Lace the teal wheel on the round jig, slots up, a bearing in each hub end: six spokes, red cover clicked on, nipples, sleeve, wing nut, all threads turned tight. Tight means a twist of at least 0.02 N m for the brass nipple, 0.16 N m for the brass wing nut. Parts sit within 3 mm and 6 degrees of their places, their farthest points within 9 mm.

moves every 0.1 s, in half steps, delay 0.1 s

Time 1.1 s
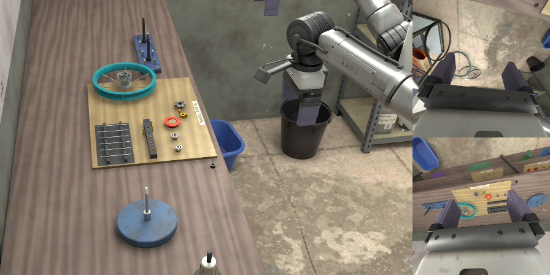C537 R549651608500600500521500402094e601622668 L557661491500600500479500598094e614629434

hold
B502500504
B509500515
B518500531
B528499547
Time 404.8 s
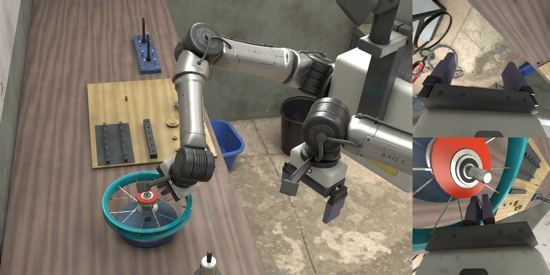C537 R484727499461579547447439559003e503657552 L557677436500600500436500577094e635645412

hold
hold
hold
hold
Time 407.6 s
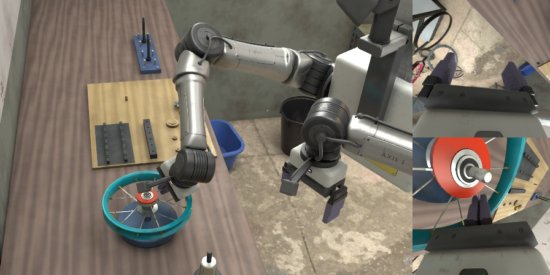C537 R485727499464582544444443559002e501657556 L558677435500600500436500577094e635644412

R506506499434474411500
R507502497429472406500
R509500494426472404500
R507498497429474410510
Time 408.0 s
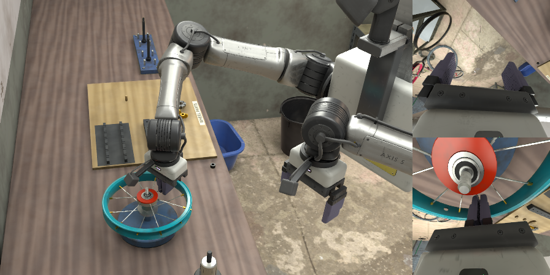C537 R486728498519598499419516556002e494673579 L557677436500600500436500577094e635644412

R504498499451482436507e492568532
R502500500475492468500
R502502500503502504500
R498504500525510532500
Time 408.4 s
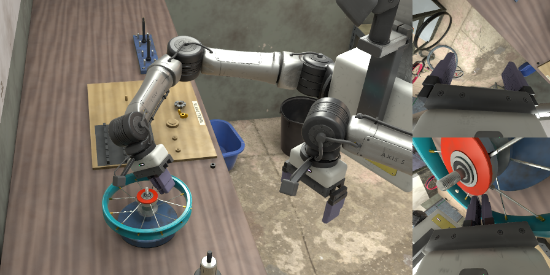C537 R487728498552583478427556539008e493681583 L557677436500600500436500577094e635645412

R496502501547518562500
R493502503563524582500e516408438
R493498503571526592500e528398405
R493496503571526592500
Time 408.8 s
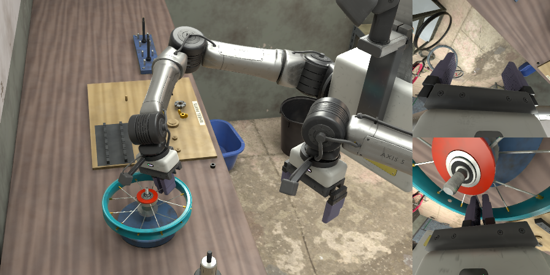C537 R486728498510599505420505560008e496664572 L557677436500600500436500577094e635644412

R494496503561524584500
R495496505550520570492
R497496505530512541500
hold
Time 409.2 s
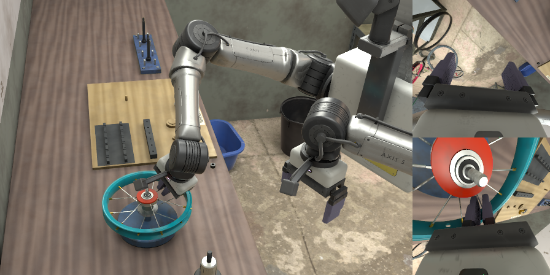C537 R485728499462580547446440559008e503656552 L558677435500600500436500577094e635645412

R498500500502500502500
R500500500
hold
R502500500495498493500
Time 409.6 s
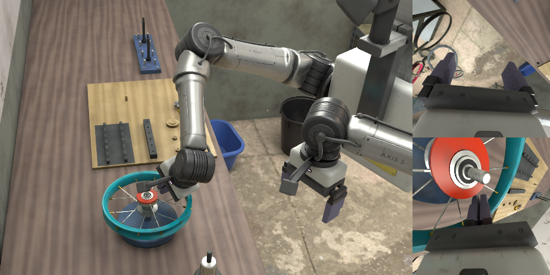C537 R484727499461579547447439558002e503656551 L557677436500600500436500577094e635645412

R502504500472490463500
R504506497448480431500
R506506497434474411500
R507502495429472406500
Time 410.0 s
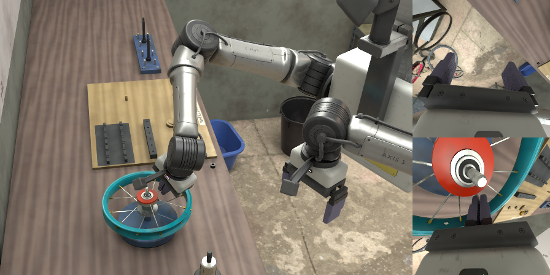C537 R485728498487596524427474563002e497663569 L557677436500600500436500577094e635645412

R509500494426472402500e474594595
R507498497429474408510e484592566
R504498497449482437507
R502500500473492467500
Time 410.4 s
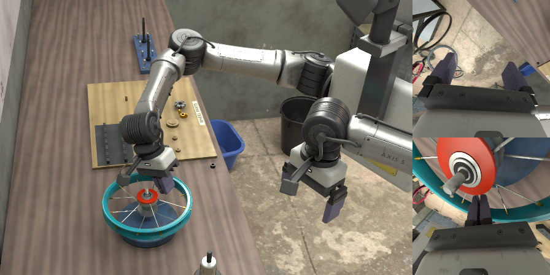C537 R486727497551583478426555539002e493680583 L557677436500600500436500577094e635645412

R502500500489498486500
hold
hold
hold
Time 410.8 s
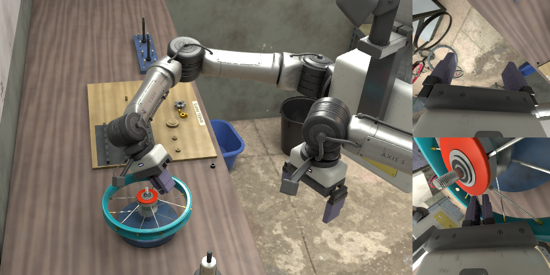C537 R487727497556579475430562536009e493682584 L557677436500600500436500577094e635645412

hold
hold
R498502500524508530500
R496504503546516560500
R494500501561522582500
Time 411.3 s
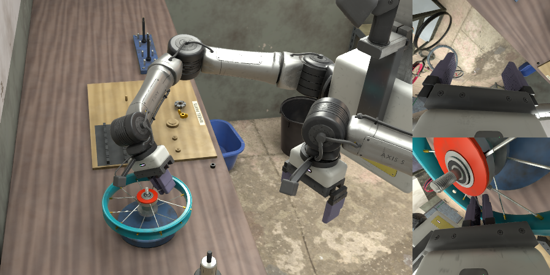C537 R486728498532594490420532551009e493675581 L557677436500600500436500577094e635645412

R493500503568526589500
R493498503569526591500
R493496503563524585500e538430383
R494496503550520570500e536454393
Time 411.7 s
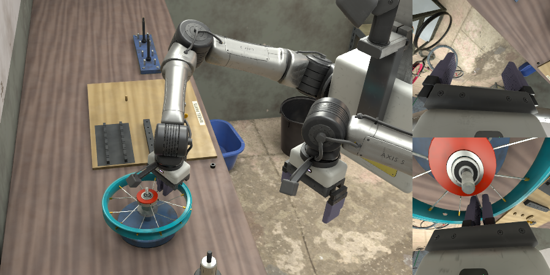C537 R485728499474590534434458562009e499659562 L557677436500600500436500577094e635645412

R496494503539514552492
R499498504522508528500
R500498502
R500500500502500502500
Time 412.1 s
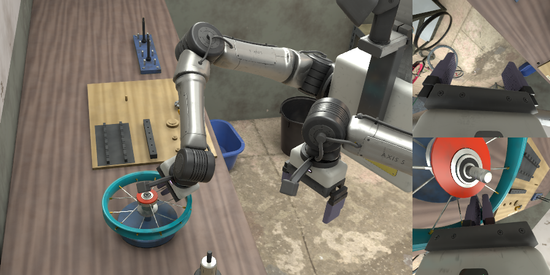C537 R485727499461579547447439559003e503656551 L557677436500600500436500577094e635645412

R500500500
R500500500500500500500
R500500500495498493500
R502504498472490463500
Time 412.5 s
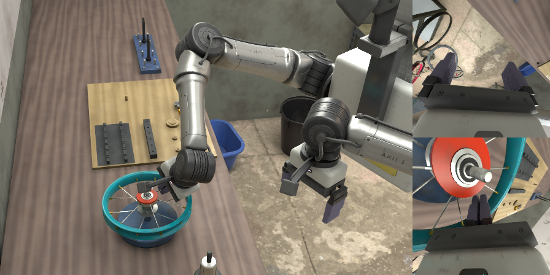C537 R485728499464582545443443559002e503656552 L558677435500600500436500577094e635645412

R506506497447480429500
R506504497434474411500
R507502497429472406500
R509500494426472404500e474592595
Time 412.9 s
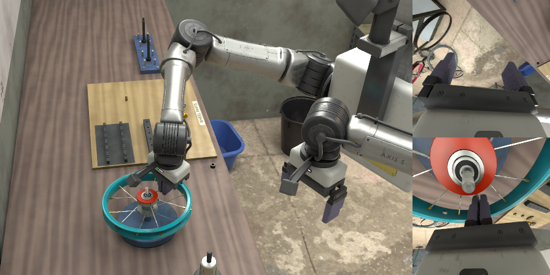C537 R486728498519598499419516556002e495667574 L557677436500600500436500577094e635645412

R507498495429474408510e482596563
R504496497449484437507e490570531
R500500500475492468500
R500500500503502504500
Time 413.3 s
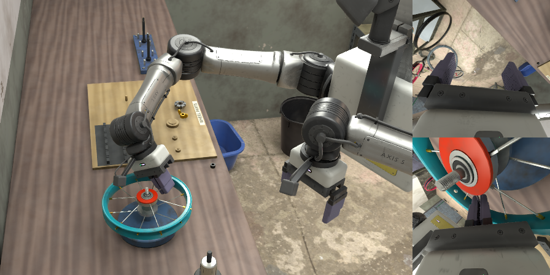C537 R487728498554581477428559537010e493681583 L557677436500600500436500577094e635645412

R498502500525510532500
R496502501547518562500
R494504503563524583500
R494500503571526594500e528400405
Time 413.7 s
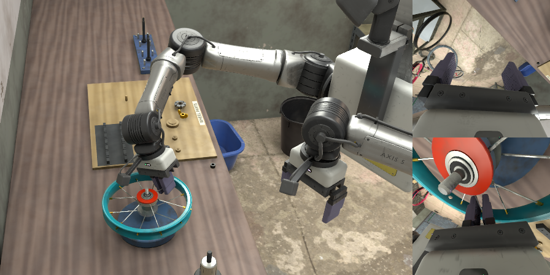C537 R486728498518598499419515557009e494669577 L557677436500600500436500577094e635645412

R493498503571528594500
R493494503561524584500
R495494505550520568492
R497496505530512539500
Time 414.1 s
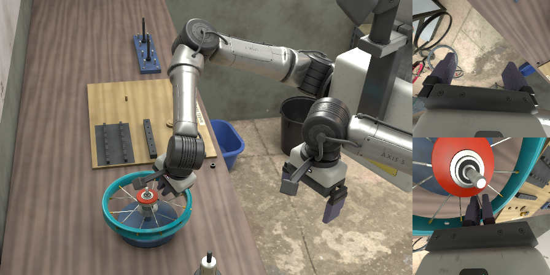C537 R485728499466584542442446561009e502656554 L557677435500600500436500577094e635645412

R498498502513504516500
hold
R500502500497498493500
R504504497472490463500
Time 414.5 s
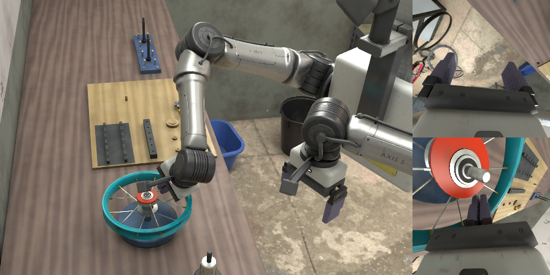C537 R484727499462580547446440559002e503656551 L557677436500600500436500577094e635645412

R505506495447480429500
R506504497431474409500e458554628
R506502497429472406500
R509500494426472404500
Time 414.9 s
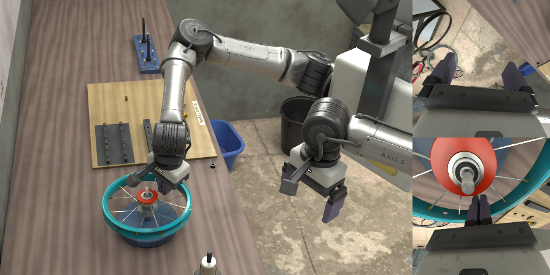C537 R486728498519598500419516556002e495666574 L557677436500600500436500577094e635645412

R509498494429474410510
R504496497449482437507
R500498500474492468500
R500502500503502506500
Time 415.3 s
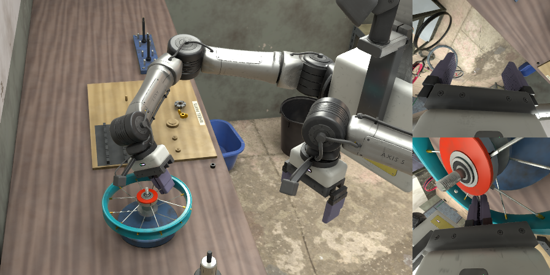C537 R487727497554581477428559537005e493681583 L557677436500600500436500577094e635645412

R498504500528512537500
R496502501551518565500
R494502503565524583500e519404431
R493500503571526592500
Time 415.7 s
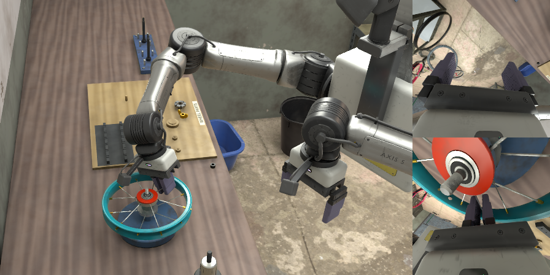C537 R486728498508599507420502560009e495668576 L557677436500600500436500577094e635645412

R493496505569526593500
R495496505556522579500
R496494503542516559492e535466408
R496498503527510535500
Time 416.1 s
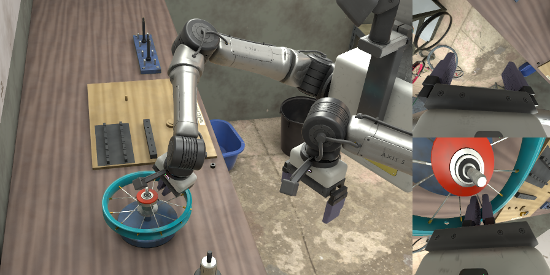C537 R485728499467585541440447561009e502656555 L558677436500600500436500577094e635645412

R498498500514506518500
R498500502
R500500502502500502500
hold
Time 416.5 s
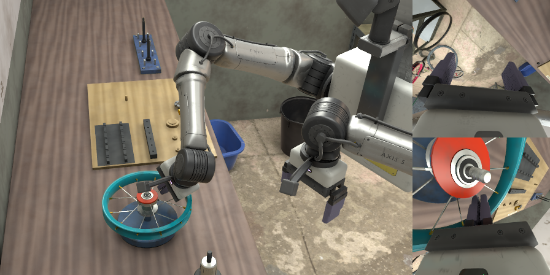C537 R484727499461579547447439559002e503655551 L557677436500600500436500577094e635644412

hold
hold
hold
R502504500472490463505
R506506497445480425500
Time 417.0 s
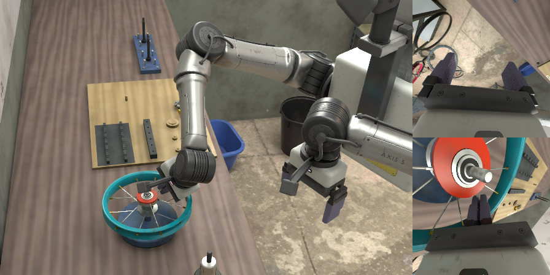C537 R485727499462580546445440558002e502656554 L557677435500600500436500577094e635644412

R506504499431474405500
R507502497429472406500
R511500494426472404500
R509498494429474410500e482596563
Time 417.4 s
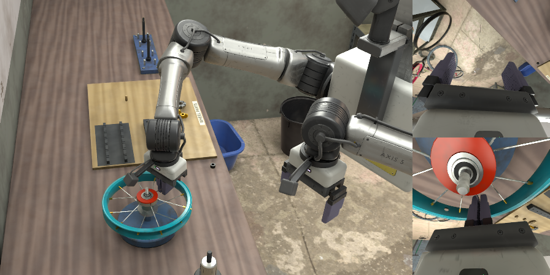C537 R486728498519598499419516556003e494672579 L557677436500600500436500577094e635644412

R504498499449482435500e490570533
R502498500471492465500
R502500500489496488505
R502500500497498496500
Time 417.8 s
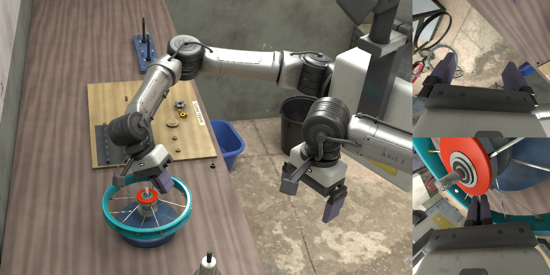C537 R487727497556579475429561536003e493681583 L557677436500600500436500577094e635644412

hold
hold
hold
hold
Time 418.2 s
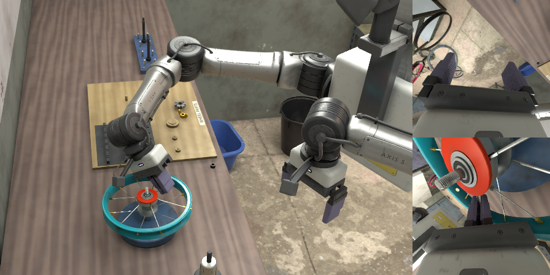C537 R487727497556579476429561535003e493681583 L557677436500600500436500577094e635644412

hold
R498502500516506521490
R496504503535514544500
R496502503547518562500
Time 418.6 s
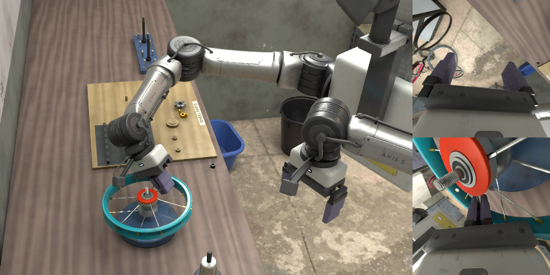C537 R486728497548586480425551542004e493677582 L557677436500600500436500577094e635644412

R494502503550520568500e515422452
R496500503542516557500
R496498503530512539510
R498498502516506519508
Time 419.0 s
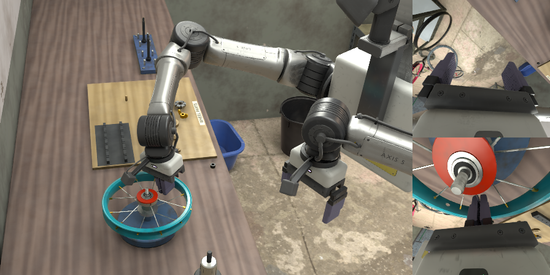C537 R486728498505600508421499561002e496664573 L558677435500600500436500577094e635645412

hold
hold
R500502500500500500500
hold
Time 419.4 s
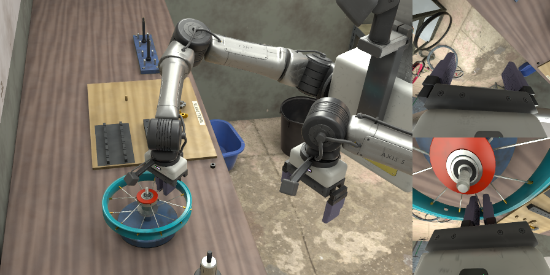C537 R485728498502599511421494561010e496663572 L557677436500600500436500577094e635645412

hold
hold
R500494498
R500488498
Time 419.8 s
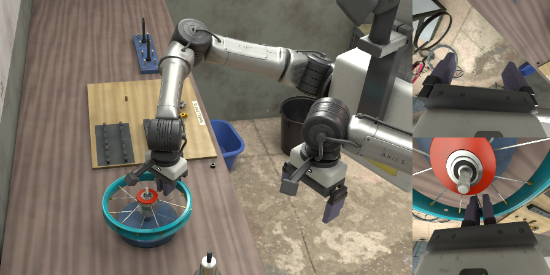C537 R485728498502599511421494561010e496663572 L557677436500600500436500577094e635645412

R500474500
R505466507500500500518
R523460534496500501500
R543464565494500501500
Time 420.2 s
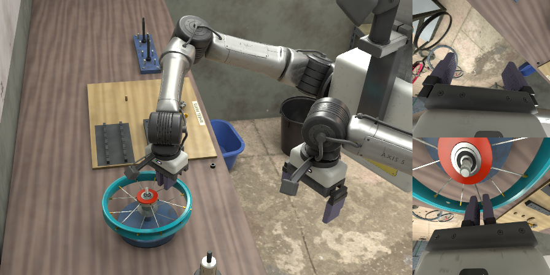C537 R487721500501599510421495561010e497660576 L557677435500600500436500577094e635645412

R556480587494500501500e507484600
R561498594494500499500e510496604
R563518596494500499500e510512606
R563534596494500499500
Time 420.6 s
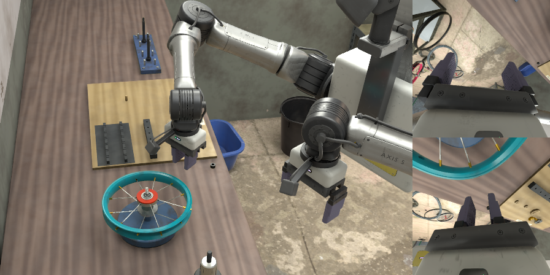C537 R501721521500600504421498562028e498659597 L557677436500600500436500577094e635645412

R561544592496500499500
R555546585496500501500
R549540572496500501500
R540534561496500499500
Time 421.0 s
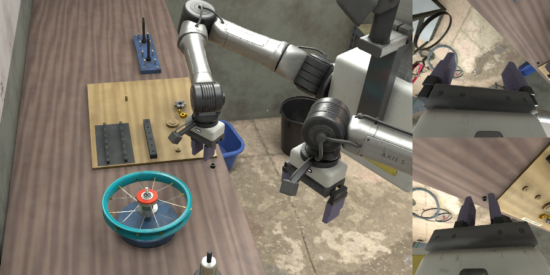C537 R511729536500600501421499562028e502668616 L557677436500600500436500577094e635645412

R529524545
R520518531
R511510516500500500500
R503504507
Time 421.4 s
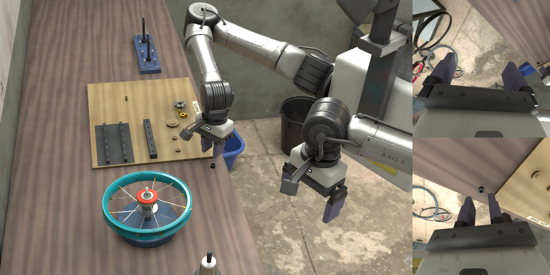C537 R516733543500600500421500562028e504672623 L557677436500600500436500577094e635644412

R501500504
R500500502
hold
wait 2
R500504500
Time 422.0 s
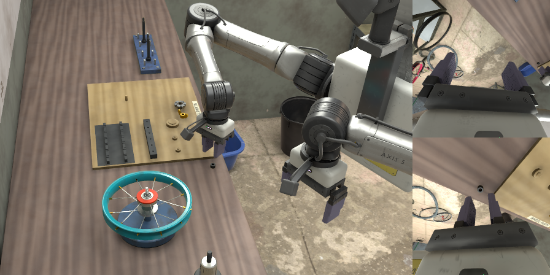C537 R516733544500600500421500562028e504673624 L557677436500600500436500577094e635644412

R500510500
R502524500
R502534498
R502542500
